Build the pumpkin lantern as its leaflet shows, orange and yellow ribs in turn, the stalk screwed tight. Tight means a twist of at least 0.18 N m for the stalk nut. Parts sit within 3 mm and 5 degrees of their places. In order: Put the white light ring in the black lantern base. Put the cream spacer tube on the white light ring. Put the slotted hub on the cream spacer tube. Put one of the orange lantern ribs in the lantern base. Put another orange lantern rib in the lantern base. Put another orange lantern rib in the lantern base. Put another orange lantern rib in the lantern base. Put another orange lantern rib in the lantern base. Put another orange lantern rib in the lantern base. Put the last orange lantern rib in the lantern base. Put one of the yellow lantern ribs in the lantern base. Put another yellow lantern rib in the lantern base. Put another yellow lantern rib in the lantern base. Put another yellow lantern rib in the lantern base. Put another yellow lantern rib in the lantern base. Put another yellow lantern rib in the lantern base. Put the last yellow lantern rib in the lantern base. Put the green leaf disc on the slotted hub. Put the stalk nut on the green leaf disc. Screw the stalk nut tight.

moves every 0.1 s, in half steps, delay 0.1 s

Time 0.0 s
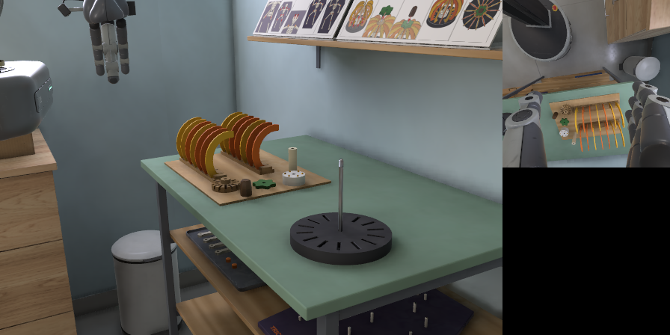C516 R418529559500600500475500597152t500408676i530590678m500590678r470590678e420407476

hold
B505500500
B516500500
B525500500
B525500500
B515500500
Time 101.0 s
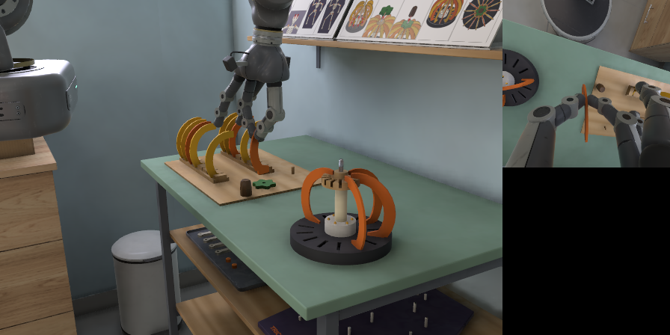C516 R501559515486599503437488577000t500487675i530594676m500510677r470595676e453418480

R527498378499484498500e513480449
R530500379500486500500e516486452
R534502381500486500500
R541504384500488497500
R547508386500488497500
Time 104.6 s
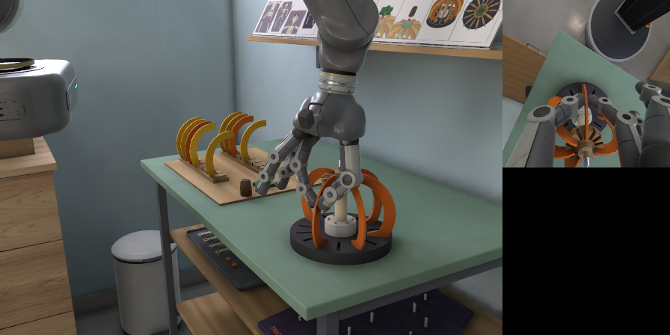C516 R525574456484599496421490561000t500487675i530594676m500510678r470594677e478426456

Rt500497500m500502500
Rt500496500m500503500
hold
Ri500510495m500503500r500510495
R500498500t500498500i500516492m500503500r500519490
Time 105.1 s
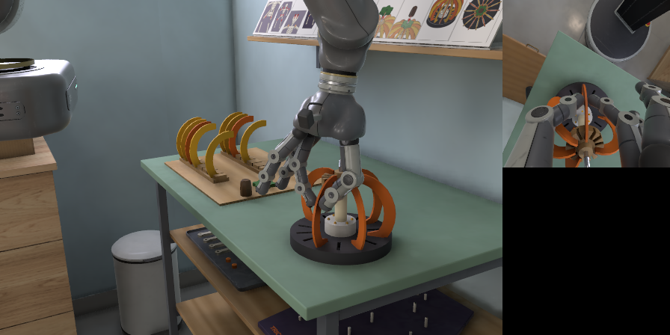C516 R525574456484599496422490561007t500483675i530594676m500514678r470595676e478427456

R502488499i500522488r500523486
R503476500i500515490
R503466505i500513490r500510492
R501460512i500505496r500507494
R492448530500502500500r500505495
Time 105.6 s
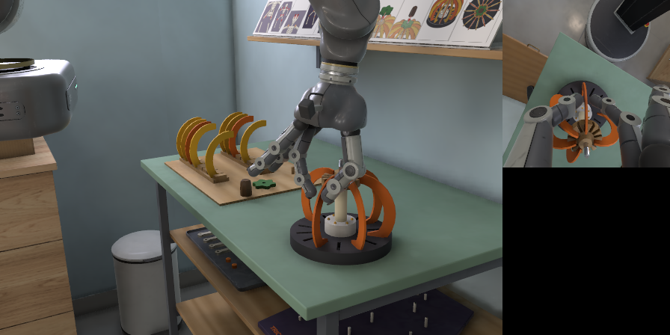C516 R526570456484599496422490561011t500482675i530616664m500516678r470619662e476424455

R480438551500504500500i500505496r500503497
R468432573502506499500i500504496r500502498
R460434589503506500500e441462524
R454440598503508500500i500504497
R453448604502510499500
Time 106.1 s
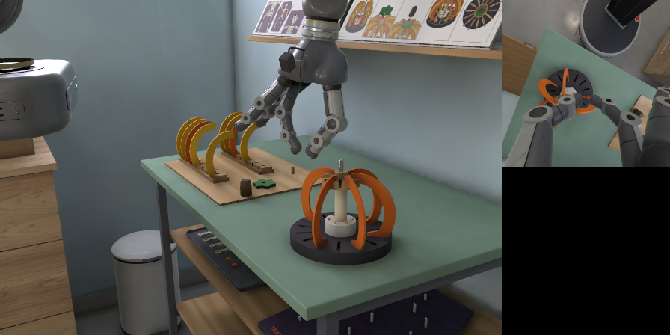C516 R519553472485599498424490564011t500482675i530621660m500516678r470624657e462414459

R450456606503510498500i500503497
R448464607504510499500
R447468608504510499500
R448472610503510498500e460492530
R446478611503512498500
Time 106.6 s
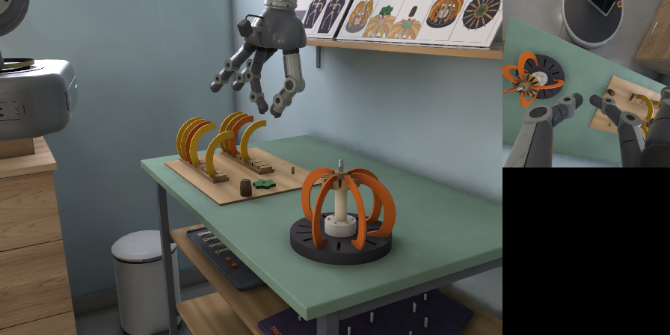C516 R506541502487599502430490571011t500482675i530625657m500516678r470624657e449408465

R446484611503512498500
R447490613505512497500
R447494613505512497500
R444498612505512497500
R444502612505510497500e476516549
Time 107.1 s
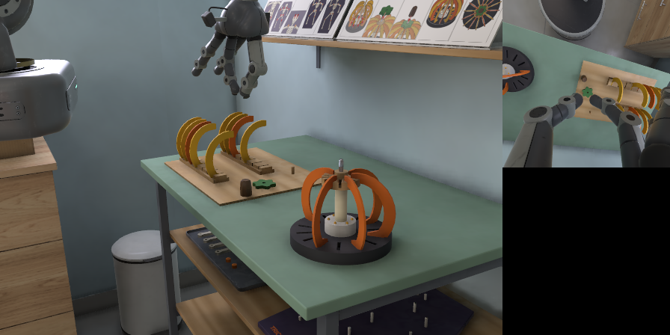C516 R490537536491599506440490579011t500482675i530625657m500516678r470624657e440409477

R444508612505510497500e475522554
R447514613505510497500e479528557
R448520610503510498500e480534558
R448526610503510498500e479540561
R448536607505510497500e479548564
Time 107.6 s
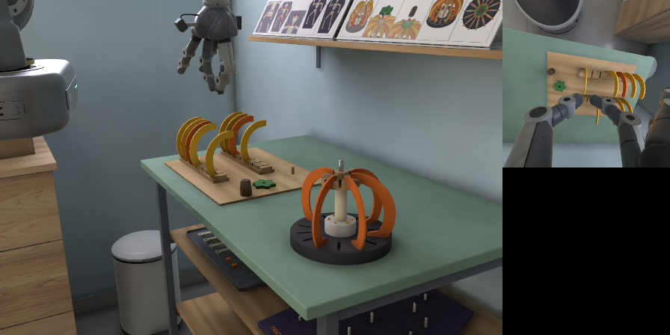C516 R475541567494599509448489585011t500482675i530625657m500516678r470624657e434418494

R450544603505508497500
R457552591503506498500
R465556579503504498500
R477558555
R487554534504502499500
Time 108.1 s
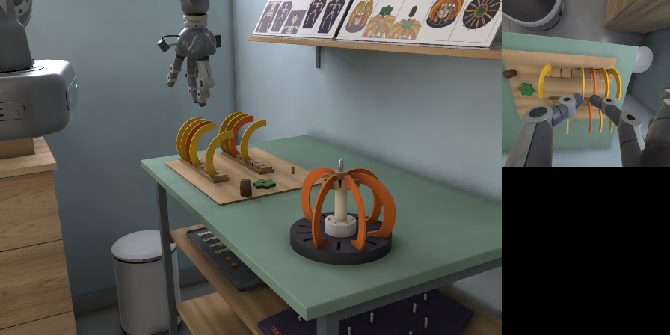C516 R463553591497599510453490588011t500482675i530625657m500516678r470624657e430431508

R496542515
R501528504
R502516499
R502508499
hold
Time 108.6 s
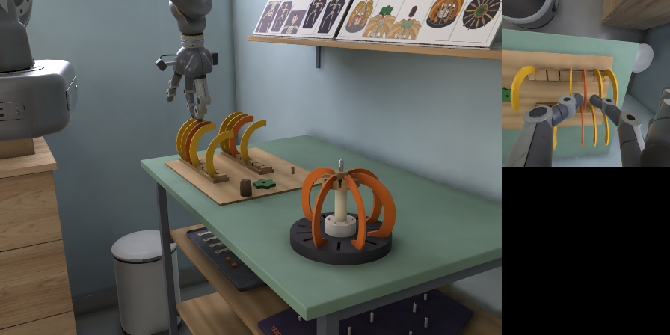C516 R461563596498599512454488588011t500482675i530625657m500516678r470624657e430439513

hold
hold
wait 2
R501512502
R502526503
R503530505
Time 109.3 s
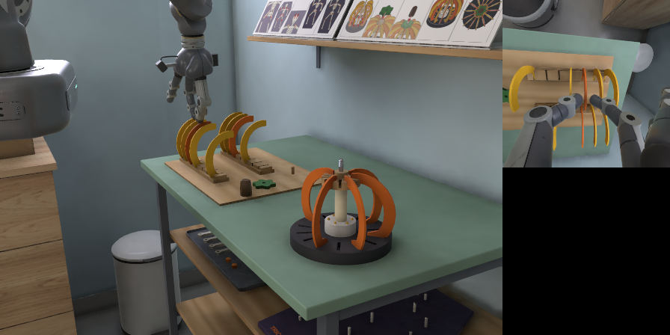C516 R461564596498599512454488588011t500482675i530625657m500516678r470624657e431439513

R501526504
R500518503
R498512501
R500504500
hold
